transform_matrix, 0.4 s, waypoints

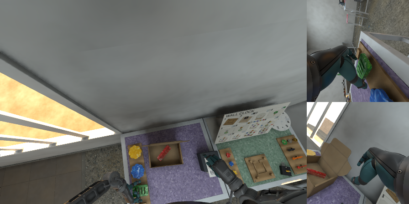R 122 -281 230, 51 23 -83, 76 33 56, 28, tips 15 17 124, 15 77 125, 6 43 75, -10 40 66. L 12 115 45, -7 -72 -69, 100 -8 -1, 59, tips 15 4 125, 15 -97 126, 6 -44 74, -10 -40 66. Base. Head -11 69. Camera 215 -11 989, 36 -7 -93, -20 -98 0
right matrix: -0.399 0.761 0.512 0.122 0.917 0.327 0.229 -0.281 0.007 0.561 -0.828 0.230; gripper: 0.028; thumb: 0.015 0.017 0.124; index: 0.015 0.077 0.125; middle: 0.006 0.043 0.075; ring: -0.010 0.040 0.066
left matrix: 0.052 0.996 -0.066 0.012 0.692 -0.084 -0.717 0.115 -0.720 -0.008 -0.694 0.045; gripper: 0.059; thumb: 0.015 0.004 0.125; index: 0.015 -0.097 0.126; middle: 0.006 -0.044 0.074; ring: -0.010 -0.040 0.066
base: 0.000 0.000 0.000
head: -0.199 1.200

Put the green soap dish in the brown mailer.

right matrix: -0.400 0.761 0.512 0.122 0.917 0.327 0.230 -0.281 0.007 0.561 -0.828 0.230; gripper: 0.027
left matrix: 0.053 0.996 -0.065 0.012 0.694 -0.084 -0.715 0.115 -0.718 -0.007 -0.696 0.033; gripper: 0.055; thumb: 0.015 0.000 0.125; index: 0.015 -0.093 0.126; middle: 0.006 -0.043 0.073
